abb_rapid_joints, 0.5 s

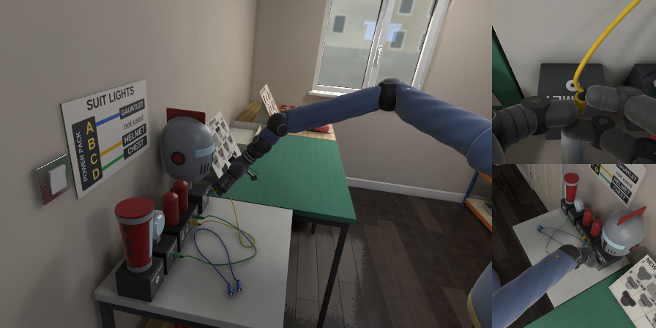R joints 108 61 -124 95 -36 -6 27, 941 -496 102, 59 13 -79, -11 99 8, 0, tips 0 -8 158, 15 19 163, -15 0 157. Torso joints 666. Base. Camera 564 514 707, 23 -88 -41, -95 -29 8
MoveAbsJ [108.1,61.4,-123.9,94.6,-36.1,-6.0,27.2], vmax, fine, tool0;
g_MoveTo 0.0;
Set_thumb [0.0,-8.4,158.3];
Set_index [15.2,19.3,162.5];
Set_middle [-15.2,0.1,157.2];
Set_torso [665.7];
Set_base [0.0,0.0,0.0];

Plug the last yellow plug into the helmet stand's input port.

MoveAbsJ [107.9,61.6,-123.8,93.3,-35.1,-3.4,24.1], vmax, fine, tool0;
Set_thumb [0.0,-0.5,153.4];
Set_index [15.2,5.2,156.6];
Set_middle [-15.2,-1.9,156.3];
Set_base [0.2,0.0,0.0];
